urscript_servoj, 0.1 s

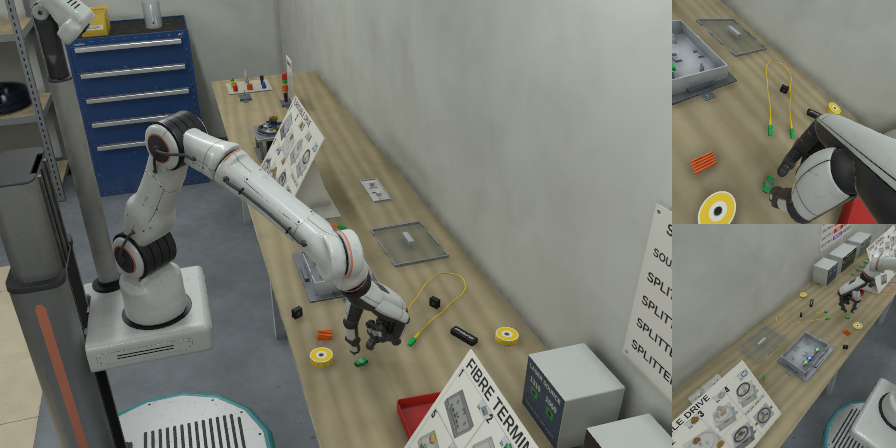R joints 49 24 93 10 71 -96, 493 -360 58, -22 5 -98, 94 26 -20, 6, tips 21 47 176, 22 86 178, 9 62 106, -14 57 94, -30 55 84. Torso joints 405. Base. Camera 189 -1406 952, 21 85 -48, 97 -25 -4
servoj([0.8603, 0.4117, 1.6171, 0.1738, 1.2373, -1.6770])
rq_move(244)
set_thumb([0.021, 0.047, 0.176])
set_index([0.022, 0.086, 0.178])
set_middle([0.009, 0.062, 0.106])
set_ring([-0.014, 0.057, 0.094])
set_little([-0.030, 0.055, 0.084])
set_torso([0.405])
set_base([0.000, 0.000, 0.0000])

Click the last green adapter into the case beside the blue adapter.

servoj([0.8509, 0.4202, 1.6405, 0.1955, 1.1980, -1.6741])
set_middle([0.009, 0.062, 0.105])
set_ring([-0.014, 0.058, 0.093])
set_little([-0.030, 0.056, 0.084])
set_base([0.000, 0.000, -0.0002])
